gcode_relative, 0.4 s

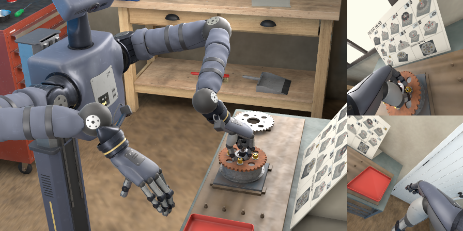R 469 -396 1105, 0 0 -100, 100 0 0, 96, tips 15 -12 123, 21 106 124, 4 106 125, -13 107 122, -28 104 102. L 553 40 973, 0 1 -100, -84 -54 0, 9, tips 14 -30 124, 15 -64 125, 7 -44 68, -9 -40 61, -22 -40 54. Base. Camera 939 -1207 1826, -38 79 -48, 91 42 -4

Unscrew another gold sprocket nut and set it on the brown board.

T2 G91 G1 X-0.4 Y0.1 Z-0.6 A-0.1 B0.1 C-43.1 S9.0
T2 M100 (middle) -1.1 1.5 4.5
T2 M100 (ring) 0.1 0.3 1.8
T2 M100 (little) 0.6 1.9 2.7
